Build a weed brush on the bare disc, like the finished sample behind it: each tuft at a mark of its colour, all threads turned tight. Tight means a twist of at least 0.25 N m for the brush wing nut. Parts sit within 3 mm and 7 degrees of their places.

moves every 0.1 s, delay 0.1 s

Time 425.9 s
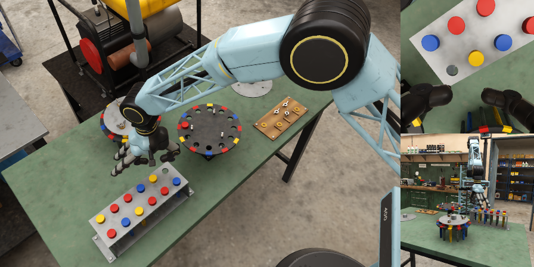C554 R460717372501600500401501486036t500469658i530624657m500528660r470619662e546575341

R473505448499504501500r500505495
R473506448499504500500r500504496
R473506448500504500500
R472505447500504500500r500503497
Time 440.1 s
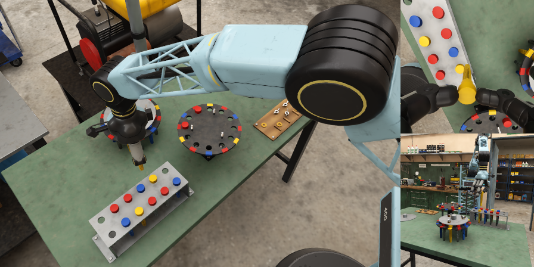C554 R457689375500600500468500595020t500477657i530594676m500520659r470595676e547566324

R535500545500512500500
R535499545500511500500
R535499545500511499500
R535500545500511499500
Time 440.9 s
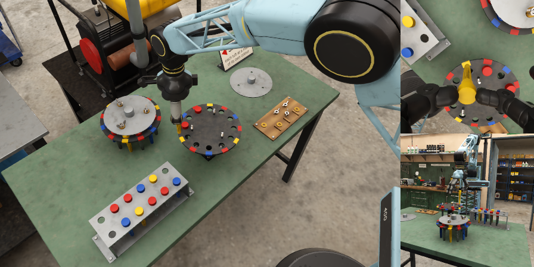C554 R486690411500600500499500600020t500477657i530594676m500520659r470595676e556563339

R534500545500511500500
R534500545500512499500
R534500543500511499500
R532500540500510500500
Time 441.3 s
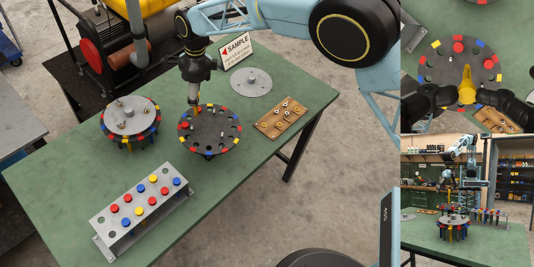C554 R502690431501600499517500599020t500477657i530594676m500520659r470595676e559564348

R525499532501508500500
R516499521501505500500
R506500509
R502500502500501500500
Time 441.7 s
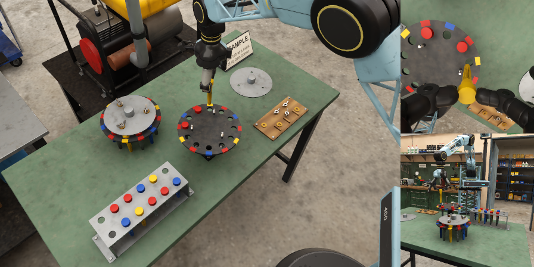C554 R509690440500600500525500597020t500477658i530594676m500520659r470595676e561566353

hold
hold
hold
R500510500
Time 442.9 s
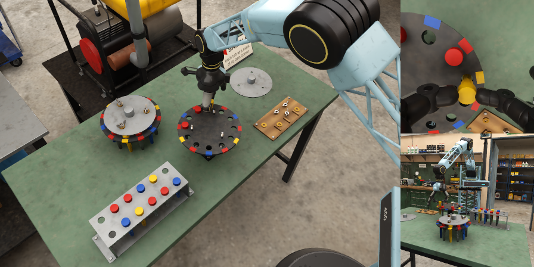C554 R509721440501600499525500597020t500477658i530594676m500520659r470595676e554580361

R500518500
R500509500
hold
hold
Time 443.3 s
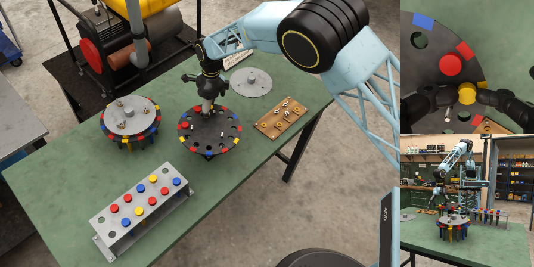C554 R509725441500600500525500597020t500477657i530594676m500520659r470595676e553582362

R500500500t500504498m500493497
R500499500t500500499m500499500
R500498500t500499500m500501500
R501494500
R501481500t500499500
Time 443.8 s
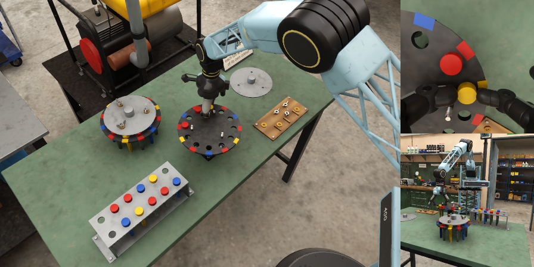C554 R509724441500600500525500597023t500476657i530594676m500522660r470595676e553581362

R498469497t500499500m500500499
R488468484500498500500t500495500i500502499m500505500r500502499
R477477469500496500500t500493500i500515492m500507500r500515492
R467489457500494500500i500520489r500517491
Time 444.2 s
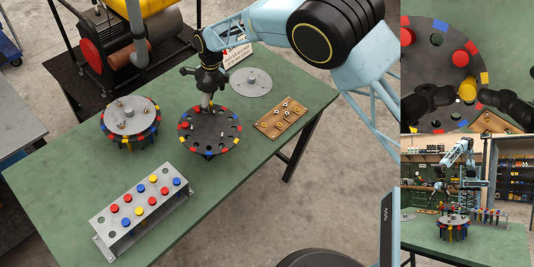C554 R505713435500600500523500597030t500472657i530597675m500526660r470598675e554575355

R464496453500494500500t500497500r500520488e485495470
R464501451500494499500i500515490m500501500r500516489
R464501451500494499500i500512491r500513490
R463501451499493500500i500509492r500508493
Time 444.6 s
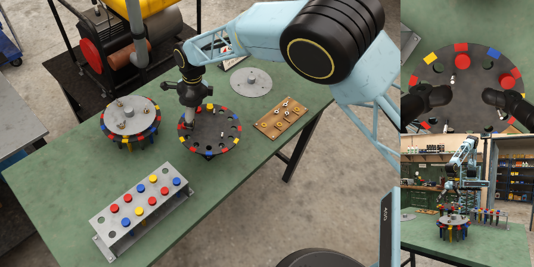C554 R490712416500600500514499599036t500469657i530619662m500529660r470620661e548573343

R463501452499494500500
R464502453500494500500i500502498r500502498
R463503452500494500500i500505496r500504496
R464504452500494501500i500505496
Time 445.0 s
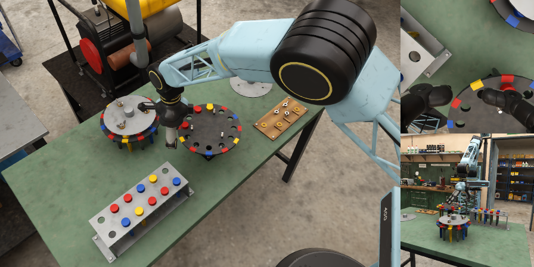C554 R473713394500600500505500600036t500469657i530623659m500529660r470621660e543574333

R464505452500494500500i500504496
R464506452500494500500i500501499r500503497
R464507451500494500500i500501499
R465508452499494501500i500503497
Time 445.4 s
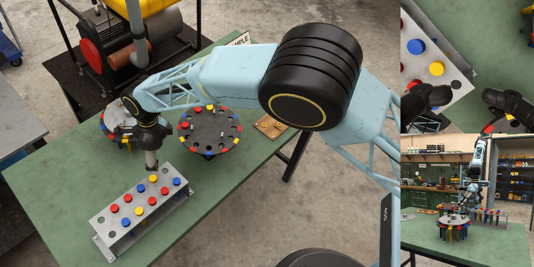C554 R459716374500600500496500600036t500469657i530623659m500529660r470620661e537577323

R464508453499494501500i500503497r500503497
R464509453500494500500
R464509452500494500500
R465509453500494500500r500503497
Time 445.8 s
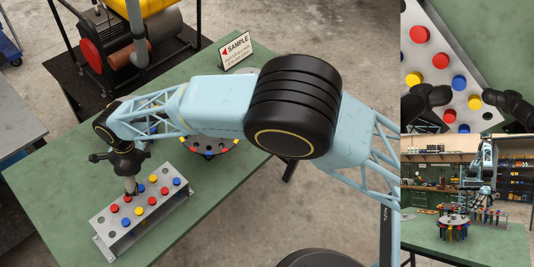C554 R444719355501600500488500599036t500469657i530622659m500529660r470619662e531584314

R467508457500494501500
R474507467500495501500r500503497
R483504477r500503497
R492502489r500503497
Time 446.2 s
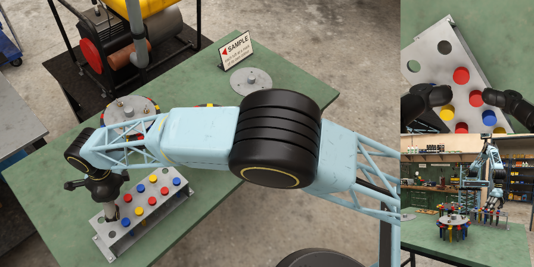C554 R434722343500600500482500598036t500469657i530622659m500529660r470617664e526591308

hold
hold
hold
R500499501500499500500r500506495
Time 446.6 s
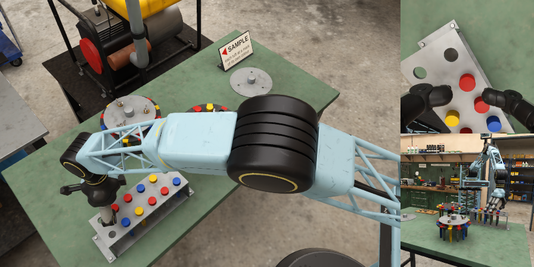C554 R434722343500600500482500598036t500469657i530622659m500529660r470615665e526591308

hold
R500504500
R501513499r500505496
R501519499t500503500i500502498m500497500r500507494
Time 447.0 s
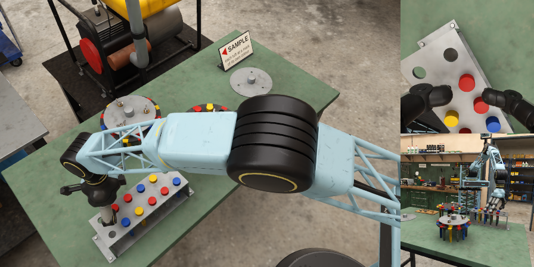C554 R434725342500600500481500598036t500469657i530622659m500529660r470619662e525592308

R500519500t500507500m500494500
R500513500t500510501m500490501
R500506500t500500501m500499500
R501502500t500502499i500501499m500496498r500498501
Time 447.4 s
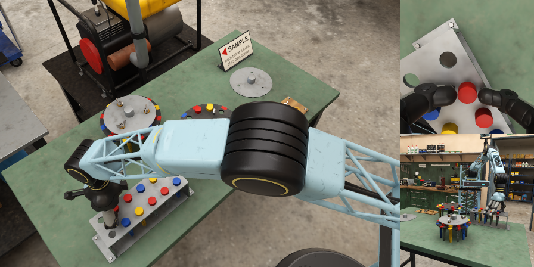C554 R434729342500600500481500598023t500476658i530621660m500522660r470625657e524595308

Rt500504497i500498502m500492495r500494505
R500501500t500508496i500494505m500487494r500492507
Ri500492506r500492506
R500499500t500507497i500491506m500489496r500492506
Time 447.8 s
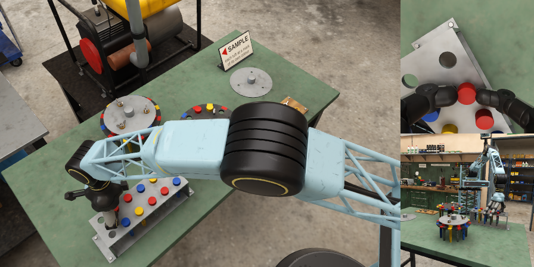C554 R434730342500600500482500598020t500476657i530616664m500520658r470618663e524595308

R500498500t500507497i500493505r500492506
R500490500t500508497i500492505m500489496r500492505
R500476500i500492505m500488495r500492505
R501460500r500493504
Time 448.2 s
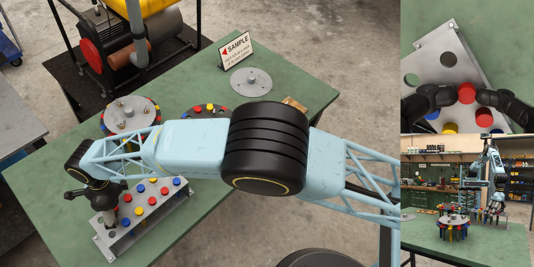C554 R434724342500600500481500598020t500477657i530605672m500520659r470606671e525593308

R501448500500499500500t500508497i500495503r500492504
R501443501500498500500i500496502r500493504
R500441501500497499500i500496502r500493503
R506445506500496499500m500487494r500494503
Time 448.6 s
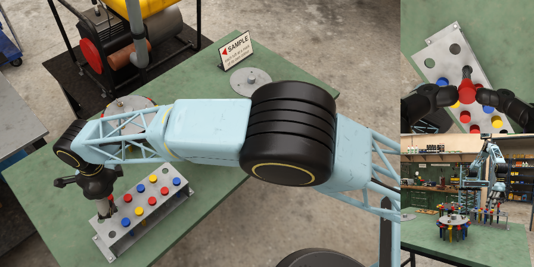C554 R434701342500600500478500598020t500477657i530600674m500520659r470598675e531581307

R514452516500495499500i500497501
R525465528499496500500
R533481537499496500500
R537494542500496499500i500497501r500499500
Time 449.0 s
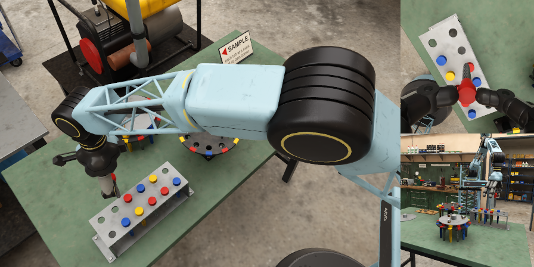C554 R445689354499600500472500596020t500477657i530597675m500520659r470595676e540570311

R538500543500496499500
R538500543500496499500
R539499544500496500500
R539499543500497500500
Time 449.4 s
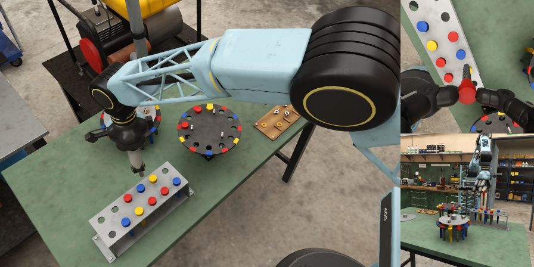C554 R458690369500600500468500595020t500477657i530595676m500520659r470594676e547564320

R539499543500497500500e515489518
R539500543500496499500
R538499543500496499500
R539500544500497499500
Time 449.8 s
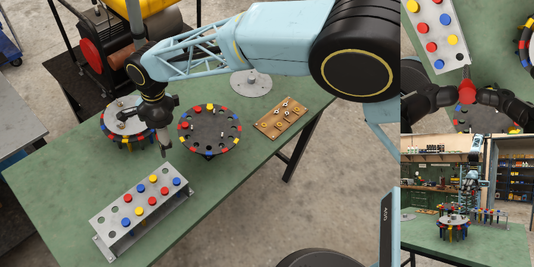C554 R474690387500600500463500593020t500477657i530595676m500520659r470594676e554560327

R539499544500497500500
R539499543501496500500
R538499543501496500500
R538500543500497499500
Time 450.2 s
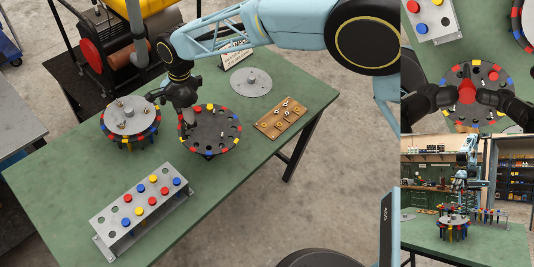C554 R492690406500600500457500590020t500477657i530595676m500520659r470594676e561557336

R538500543500497499500
R539499543500496500500
R539499543500496500500
R538499543500497500500
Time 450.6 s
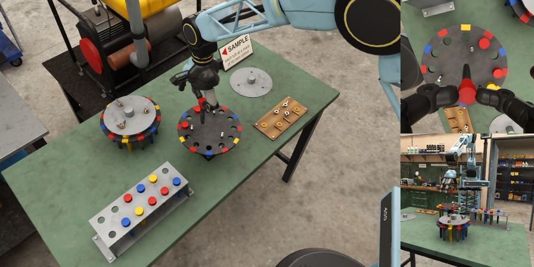C554 R508689424500600500453500588020t500477657i530595676m500520659r470594676e567557346

R537500542501497500500
R532500535501497500500
R524499525
R513499515500499500500
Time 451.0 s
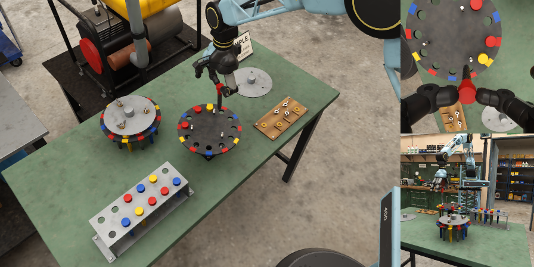C554 R520690437500600500450500587020t500477657i530595676m500520659r470594676e572557354

hold
hold
hold
hold
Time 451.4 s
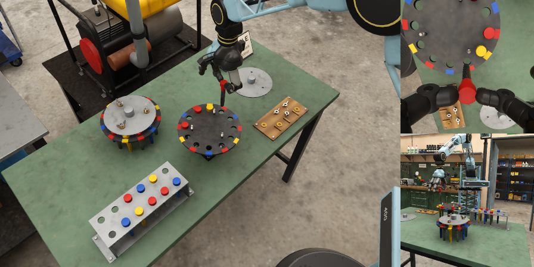C554 R520690437500600500450500586020t500477657i530595676m500520659r470594676e573558355

R501510501
R501522501
R500536501
R499542501
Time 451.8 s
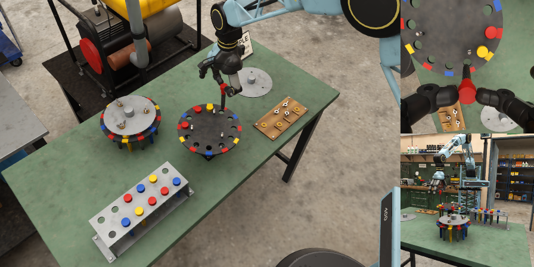C554 R520697438500600500450500586020t500477657i530595676m500520659r470594676e571561357

R500547499
R500547499
R500543499
R500536499
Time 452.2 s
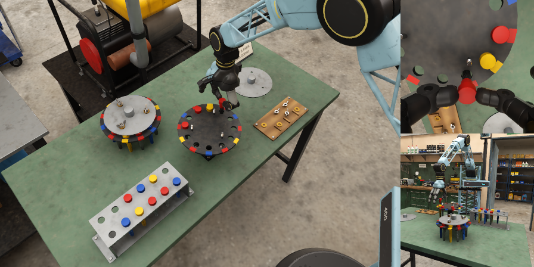C554 R520718438500600500450500586020t500477657i530595676m500520659r470594676e565570364

R501526499
R500517499
R500509500
hold
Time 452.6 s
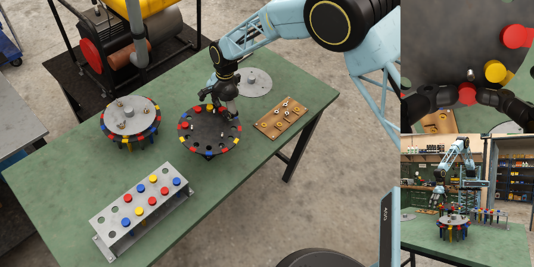C554 R520725438500600500450500586020t500477657i530595676m500520659r470594676e563574366

hold
R500500499t500506498m500490495
R500499499t500502500m500496499
R500497499t500499500m500500501
R500494500m500501500
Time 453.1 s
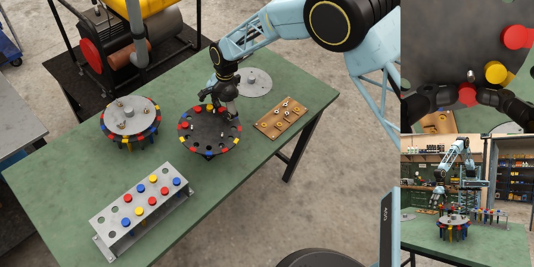C554 R520724437500600500450500586022t500476658i530595676m500521660r470594676e564574366

R500482500t500499499
R499470498t500499499m500500499
R492468484t500497500i500507497m500503500r500507497
R484476468t500494500i500518490m500507500r500516491
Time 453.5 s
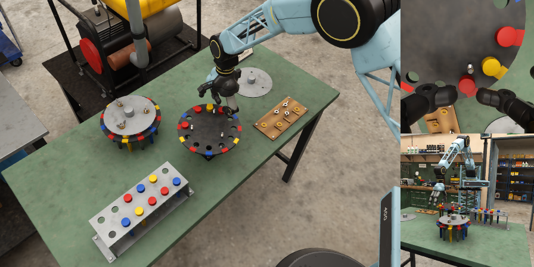C554 R518714433499600500450500586025t500474657i530598675m500523660r470597675e566568362

R476488455i500520488r500517491
R473496450i500518488r500516490
R473501448i500514490r500514490
R473501448i500510492m500501501r500512490
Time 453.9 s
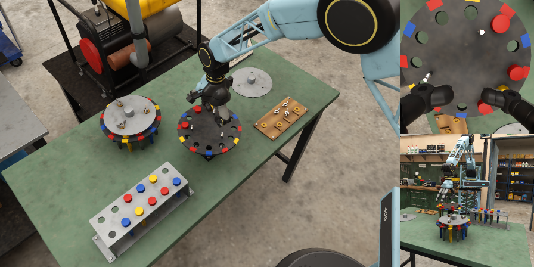C554 R509712416500600500450499586035t500470657i530618662m500528659r470615665e562563350

R473501448r500509493
R472501449i500502498r500506496
R472501449i500504496
R472502449i500505496
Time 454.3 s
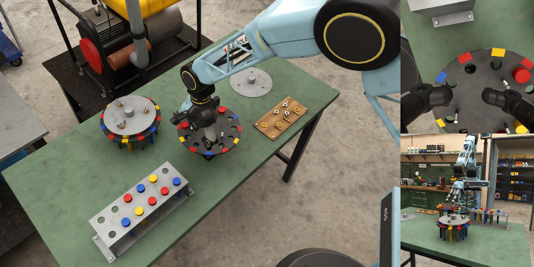C554 R497712396500600500450500586036t500469657i530621660m500529660r470625657e557561338

R473506449
R474511449r500501499
R475517452i500501499
R477519456e481512477
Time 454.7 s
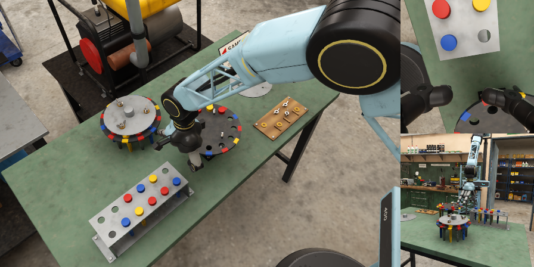C554 R486716375500600500450500586036t500469657i530625657m500529660r470623658e551563328

R483518467r500502498
R489513478
R495506490
hold
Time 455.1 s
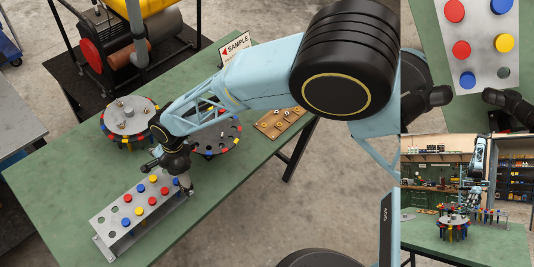C554 R481722365500600500450500586036t500469657i530625657m500529660r470623659e546566322

hold
hold
R500508501
R499516502t500502501m500498500r500502498
R500520502t500505501m500494500
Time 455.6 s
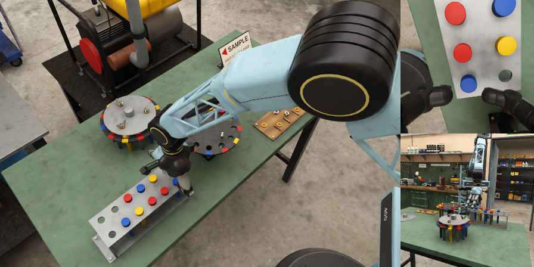C554 R481725365500600500450500586036t500470657i530625657m500529660r470623659e544568323

R500516501t500508501m500491500
R501509500t500500499m500499500
R499504499t500502499i500498502m500496498r500501499
R499501500t500504497i500494505m500492496r500498502
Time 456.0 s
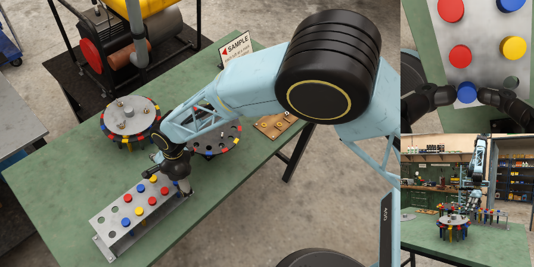C554 R481730366500600500450500586026t500474658i530624657m500523660r470621660e543571324

Rt500509496i500493506m500486493r500494505
Ri500492506m500489495r500492506
Rt500508497i500492506m500489495r500492506
R500498500i500492506r500494504
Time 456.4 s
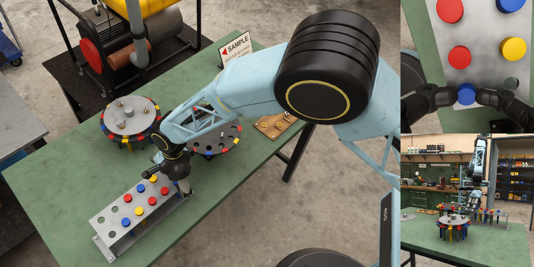C554 R481730366500600500450500586020t500476657i530616664m500520658r470611668e542571324

R500495500i500492505r500498502
R500484500i500492505
R500471500500499500500i500492505r500501499
R501457500500498500500i500492505
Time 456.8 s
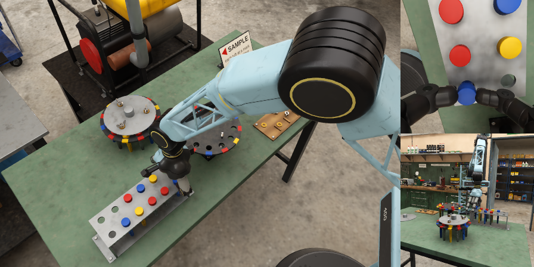C554 R481724366500600500449500586020t500476657i530606670m500520659r470608670e545567323

R501448500500497500500i500492505r500497502
R501444500500496499500i500494503r500496502
R501445502500495499500
R501449512500493499500
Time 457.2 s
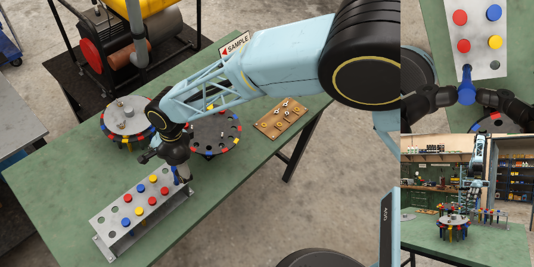C554 R481700366500600500444499583020t500476657i530598675m500520659r470603672e555556319

R503455524499493499500i500498501r500496502
R505471539499493499500
R506487549500493500500i500497501r500495502
R507498555500494500500
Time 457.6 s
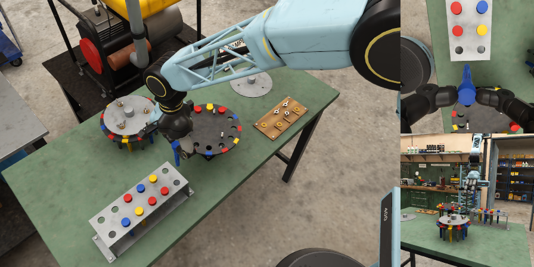C554 R483689379500600500436500577020t500477657i530596676m500520659r470600674e561553325

R507500557500494500500r500497501
R508500557500494500500r500496502
R507500556500494500500
R507500555500494500500
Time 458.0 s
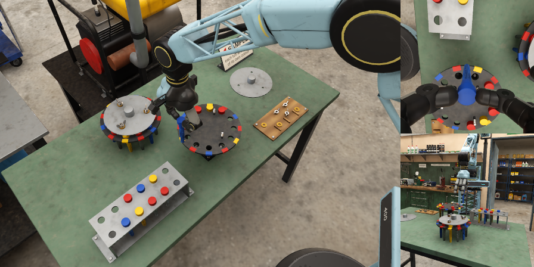C554 R486689405500600499429501571020t500477657i530595676m500520659r470595676e560558338

R507500555501494500500
R507500554501495500500
R506500550501495500500
R505500539500496501500
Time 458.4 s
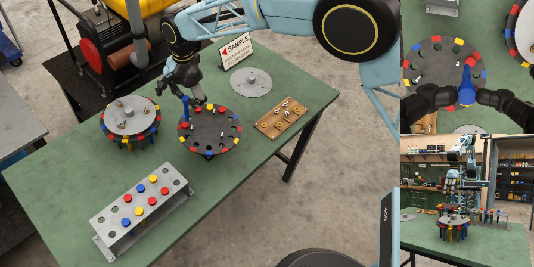C554 R489690424501600500425501566020t500477657i530595676m500520659r470594677e560565351

R503499525500497501500
R502499511
R500499503
R500500500501500500500
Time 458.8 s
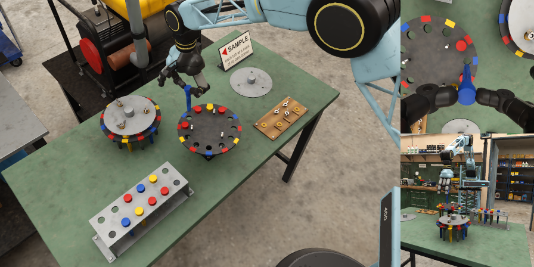C554 R490689431500600499423500564020t500477657i530595676m500520659r470594677e561568355

hold
hold
R500510500
R500522500
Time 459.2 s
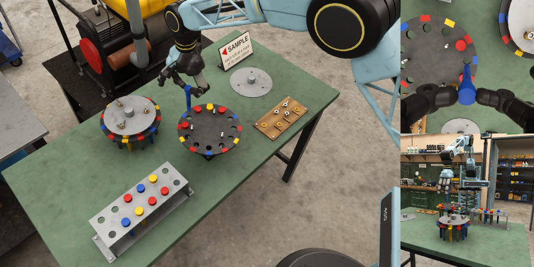C554 R490690431500600500423500564020t500477657i530595676m500520659r470594677e560568355

R500537500
R499544500
R500548499
R500547499
